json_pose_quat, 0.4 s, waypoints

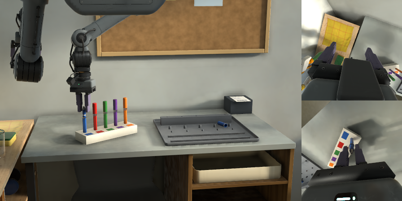R 293 121 140, 0 0 -100, 34 94 0, 23. L 466 368 326, 40 19 -90, 17 -98 -13, 94. Base. Camera -1459 81 579, 96 -13 -23, -14 -99 0
{"right": {"position": [0.293, 0.121, 0.140], "rotation": [0.002, -0.173, -0.985, 0.001], "gripper": 0.023}, "left": {"position": [0.466, 0.368, 0.326], "rotation": [0.080, -0.971, -0.071, -0.212], "gripper": 0.094}, "base": [0.000, 0.000, 0.000]}

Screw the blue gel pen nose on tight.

{"right": {"position": [0.293, 0.121, 0.133], "rotation": [0.002, -0.175, -0.985, 0.001]}, "left": {"rotation": [0.081, -0.971, -0.070, -0.213]}}
